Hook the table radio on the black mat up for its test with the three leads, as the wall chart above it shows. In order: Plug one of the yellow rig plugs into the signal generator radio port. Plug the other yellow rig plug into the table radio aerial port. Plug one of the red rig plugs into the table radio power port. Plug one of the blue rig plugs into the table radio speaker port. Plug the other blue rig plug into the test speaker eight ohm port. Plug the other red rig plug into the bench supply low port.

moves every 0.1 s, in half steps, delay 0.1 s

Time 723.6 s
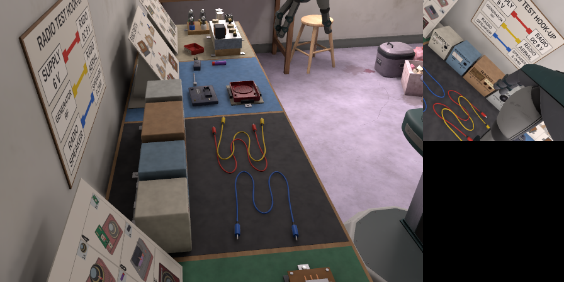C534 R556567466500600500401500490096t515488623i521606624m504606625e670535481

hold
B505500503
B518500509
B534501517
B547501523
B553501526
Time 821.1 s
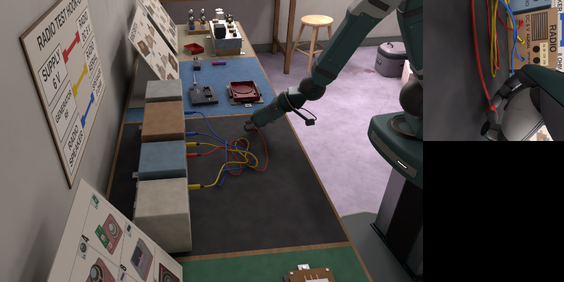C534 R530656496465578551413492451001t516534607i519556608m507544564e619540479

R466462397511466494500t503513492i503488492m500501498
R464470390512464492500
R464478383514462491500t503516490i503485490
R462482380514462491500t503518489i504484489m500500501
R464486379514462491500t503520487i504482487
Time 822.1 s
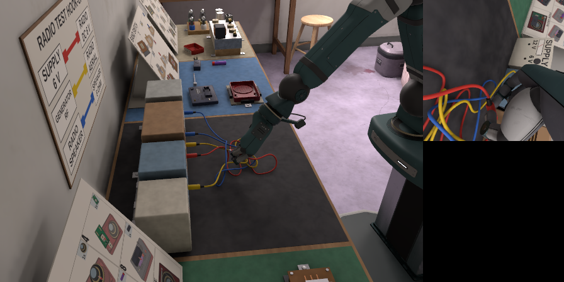C534 R511644439448575542461523411001t517534607i519556608m507545563e613543464

R468498378516466486500
R468500378518466485500
R469502380518466485500
R469504381519468483500
R468508390519470483500
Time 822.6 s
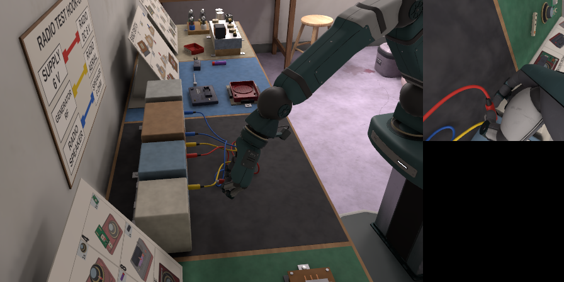C534 R502643409446575538493541409001t518534607i519556608m507545563e599555449

R470510402517472483500
R473512429513480489500
R480512454508488493500
R488506479503494497500
hold
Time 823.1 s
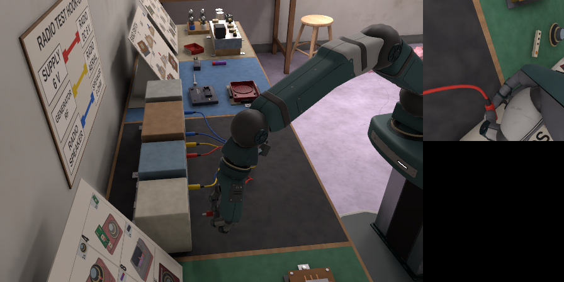C534 R495646390448577538514552416001t518534607i519556608m507545563e588571438

R499498498t502521485i504482487
Rt501517488i503485490m500500499
R499500503t501513491i503489493m500500498
R494500513501498502500t500511493i501491495m500500499
R488502525499498504500
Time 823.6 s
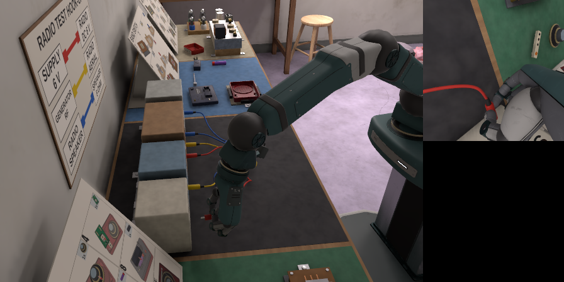C534 R495647390448576538515552416001t518534607i518556608m507545562e588571438

R483504538501496508500m500500501
R480506541501496508500
R480504533500496506500
R478502516499498504500
R481502507501500502500
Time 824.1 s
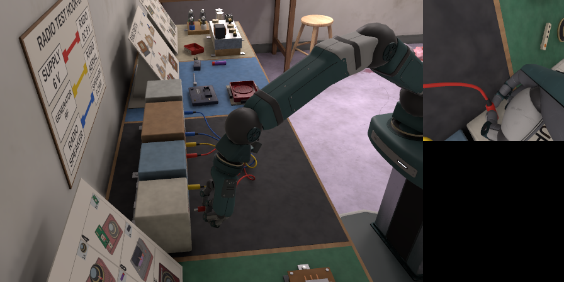C534 R490647397442573537514553417001t516535606i518557608m507545562e588569442

R486500503
R490500501
R490500501i503489493
Rt502513492i503487491
Rt501515491i502485490
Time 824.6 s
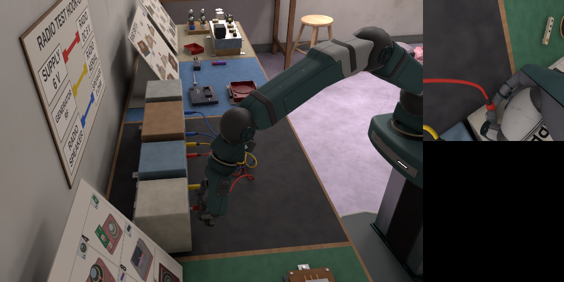C534 R487647398442572537514554417001t517534606i520557608m507545562e586571442

R499502496t502518489i499485489
Rt503520488i502482488
Rt503522485i504480485
hold
hold
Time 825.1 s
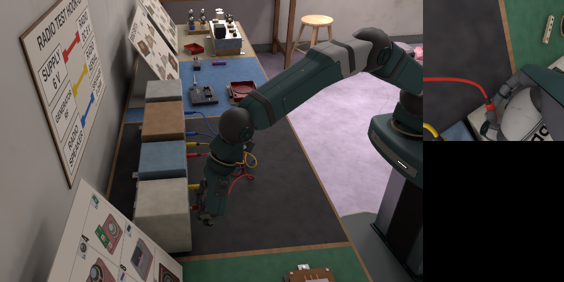C534 R487648398442572537514554417001t517534607i519556608m507545562e586571442

R495500498
R491500499
R489500498500502500500
R486500496
R487500498
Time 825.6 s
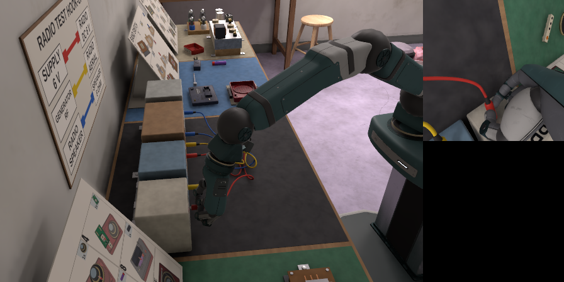C534 R486647398442573537513554417001t518534607i519556608m507545562e586572442

R485502501
R485500501
hold
R489498500
R489498500
